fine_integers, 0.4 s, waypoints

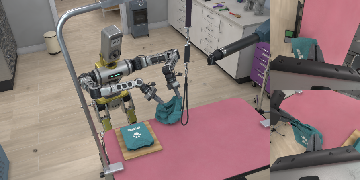R 511 165 1060, 58 51 -63, 71 -70 9, 3. L 520 300 1060, 43 18 -88, 90 -15 41, 4. Base. Camera 1774 -573 2189, -75 33 -57, 45 89 -8
51127,16494,105997,-24060,-10701,-11910,301,52019,30009,106041,21602,19348,6768,420,0,0,0

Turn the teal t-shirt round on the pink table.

59148,15544,100037,-23973,-10830,-12292,13,60194,28981,100174,22419,20117,6408,0,-1,-6,-1
